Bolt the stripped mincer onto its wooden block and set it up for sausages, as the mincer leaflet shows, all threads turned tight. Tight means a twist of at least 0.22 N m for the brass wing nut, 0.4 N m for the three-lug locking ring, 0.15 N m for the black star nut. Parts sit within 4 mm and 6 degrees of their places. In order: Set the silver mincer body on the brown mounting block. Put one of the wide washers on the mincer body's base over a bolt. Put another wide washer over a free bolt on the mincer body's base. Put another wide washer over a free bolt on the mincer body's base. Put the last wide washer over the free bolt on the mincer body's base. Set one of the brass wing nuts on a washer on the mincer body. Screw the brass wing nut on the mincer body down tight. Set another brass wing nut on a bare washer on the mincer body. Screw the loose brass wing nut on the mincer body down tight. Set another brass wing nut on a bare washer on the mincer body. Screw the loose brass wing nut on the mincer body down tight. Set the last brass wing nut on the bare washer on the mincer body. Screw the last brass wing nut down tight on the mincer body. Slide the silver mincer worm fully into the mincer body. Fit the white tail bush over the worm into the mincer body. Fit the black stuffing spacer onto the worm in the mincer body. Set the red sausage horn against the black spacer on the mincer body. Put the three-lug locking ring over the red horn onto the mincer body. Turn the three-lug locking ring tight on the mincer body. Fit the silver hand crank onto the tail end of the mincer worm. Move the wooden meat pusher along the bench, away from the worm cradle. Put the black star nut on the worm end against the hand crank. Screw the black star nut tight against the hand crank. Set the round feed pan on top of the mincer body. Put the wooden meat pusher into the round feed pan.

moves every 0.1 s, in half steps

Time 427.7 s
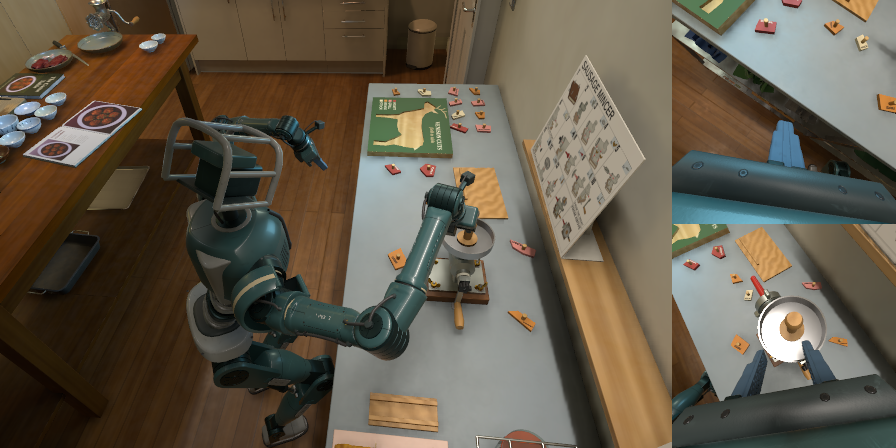C546 R563703433536584541587485453050e509684350 L478738542548587513526500404000e389713570

R420576466491542476500e464512444
R420580464495542481500e470512455
R426584455501540494500e477522462
R433586446507536507500
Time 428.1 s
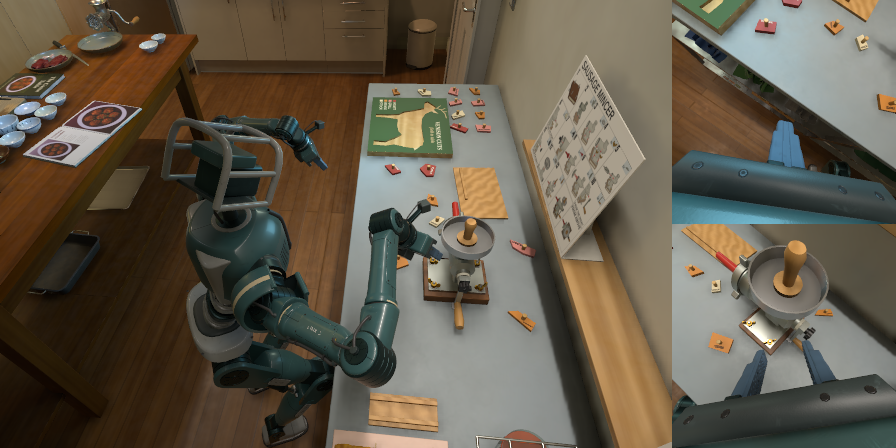C546 R547719425557579523566473430050e503688339 L478738542548587513526500404000e389713570

R442586439515530520500
R455580439520524529500
R467564449520518531500
R475548462515512524500
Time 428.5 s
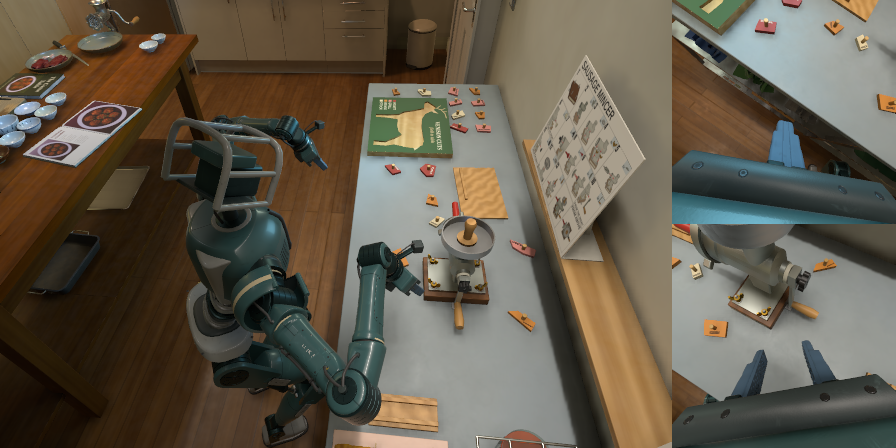C546 R537736413547585524554493416050e495702327 L478738542548587513526500404000e389713570

R485528480508506515500
R493512491503502507500
hold
hold
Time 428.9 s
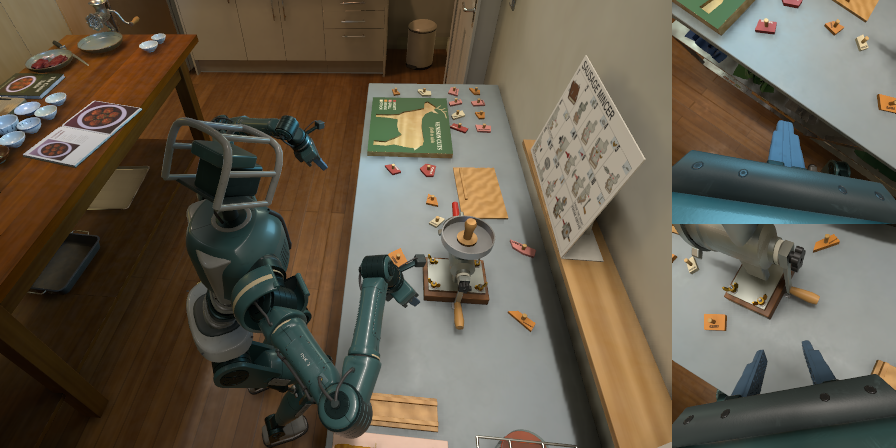C546 R535739410542587526552500415050e492706324 L478738542548587513526500404000e389713570

L500500500500500500540
L500500500500500500540
L500500500500500500540
L500500500500500500539
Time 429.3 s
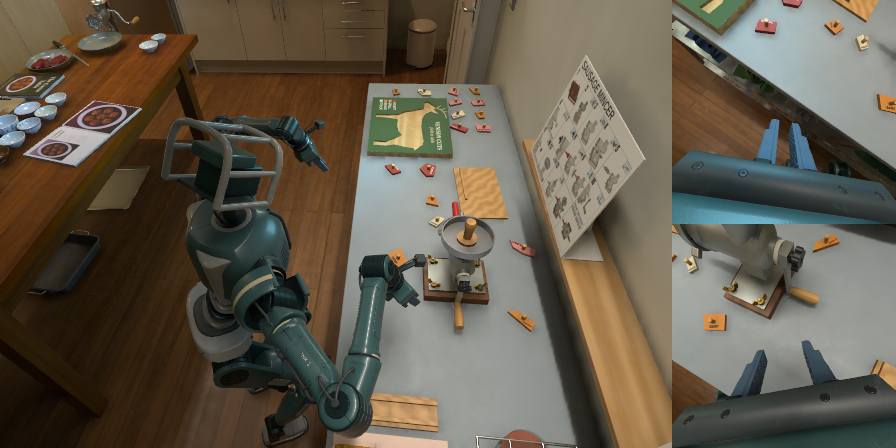C546 R535739410542587526552500415050e492706324 L478738542548587513526500404020e389713570

hold
hold
hold
hold
